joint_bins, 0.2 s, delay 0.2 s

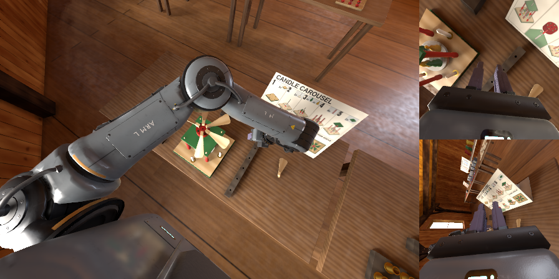R joints 108 93 -113 96 -18 35 -45, 560 -468 382, 73 62 -30, 12 -55 -82, 17. L joints 99 -11 -122 71 -77 5 20, 532 5 157, 20 30 -93, 51 -85 -16, 27. Torso joints 425. Base. Head 35 69. Camera 206 32 772, 30 21 -93, 57 -82 0

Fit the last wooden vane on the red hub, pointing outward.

124 130 127 147 120 101 110 47 134 153 129 141 139 130 129 73 128 128 128 128 128 128
